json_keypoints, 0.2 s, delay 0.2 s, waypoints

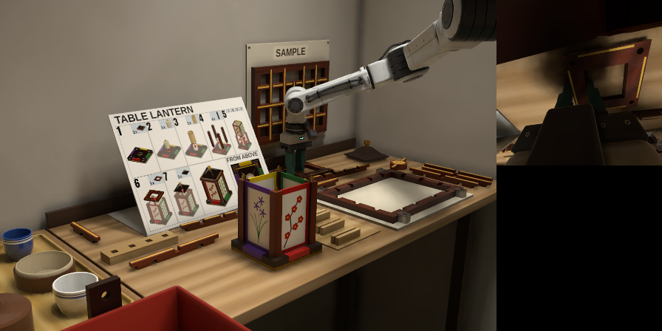R 875 -200 16, 0 0 -100, -25 -97 0, 30. Base. Camera 10 1236 511, 57 -78 -28, -81 -59 0
{"arm": {"points": [875.7, -199.9, 136.3, 881.8, -176.0, 16.2, 869.2, -224.8, 16.4]}, "base": [0.0, 0.0, 0.000]}

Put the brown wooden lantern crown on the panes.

{"arm": {"points": [869.2, -192.2, 166.3, 872.1, -182.6, 46.3, 867.1, -202.0, 46.3]}, "base": [0.0, -0.3, 0.000]}
